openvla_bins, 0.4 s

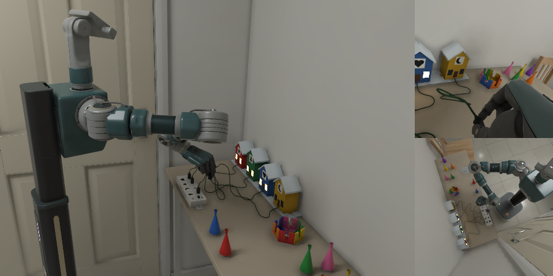R 10 139 1494, 32 83 46, 83 0 -56, 1, tips 17 36 124, 16 59 126, 6 45 63, -10 43 56, -22 42 51. Base. Camera 829, 3 -93 -37

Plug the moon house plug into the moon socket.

104 105 158 173 164 116 0 128 128 128 128 128 128 128 128 128 128 128 128 128 128 128 128 128 128
